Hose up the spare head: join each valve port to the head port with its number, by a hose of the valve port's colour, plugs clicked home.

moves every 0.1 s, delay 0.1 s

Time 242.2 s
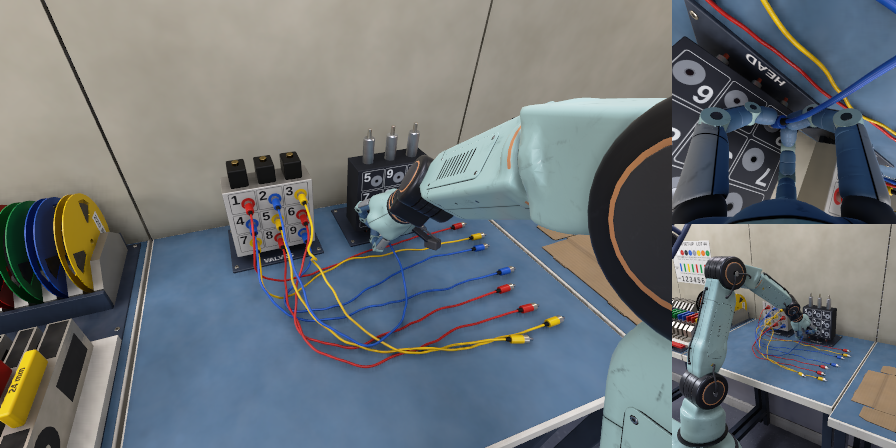C538 R521607388479575563410510459008t500483635i509505630m498507631e543516273 E482538

R498499500t500496499i503502500m496502500
Rt500494498i508505501m488506500
Rt500495497i510506502m488504501
Rt500498498i507504502m489502502
Rt500502499i502501502m491502503
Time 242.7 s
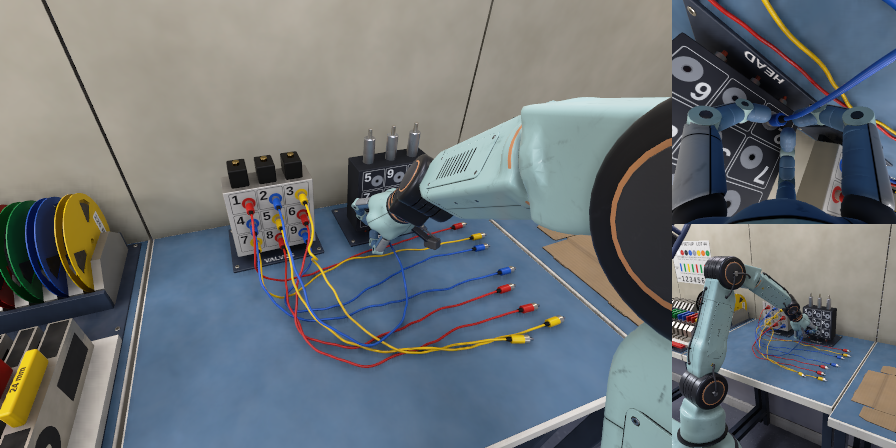C538 R520607387479574563410510458024t500475633i518510631m490511630e543516273 E482538

Ri500500501m490501504
Rt500503500m489501504
R500499500m488501504
R501498499m488501504
R502495495498501499500m488500504
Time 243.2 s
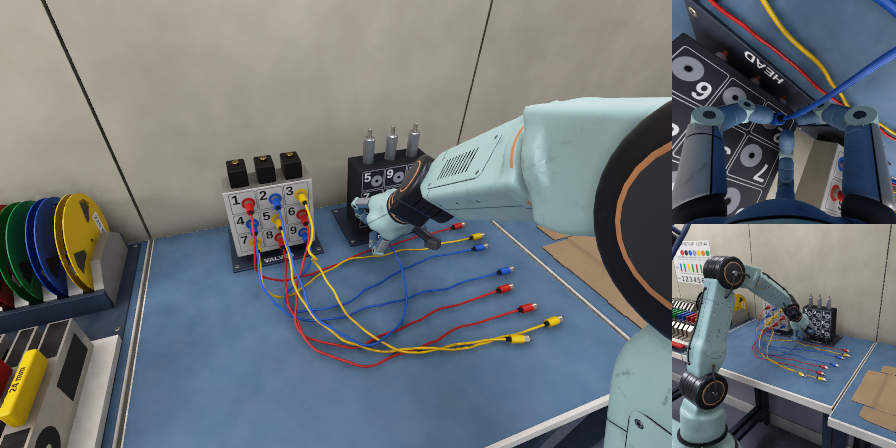C538 R520607387479574564410510458026t500478633i519511633m486512631e543516273 E482538

R505489487495501498500m488499503
R513486481492505499500
R523489478489513501500m501499500
R529494481489520503500m506500499
R532499486489525504500m507500498
